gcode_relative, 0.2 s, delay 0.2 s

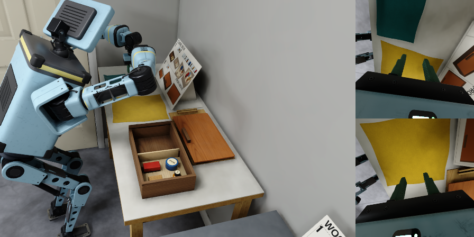R 496 -76 143, 1 1 -100, 98 -21 0, 45. L 532 106 137, -1 0 -100, 98 -22 -1, 44. Base. Camera -76 -1313 920, 45 68 -58, 86 -51 7

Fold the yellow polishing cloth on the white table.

M100 (base) -5.6 -2.6 -1.8
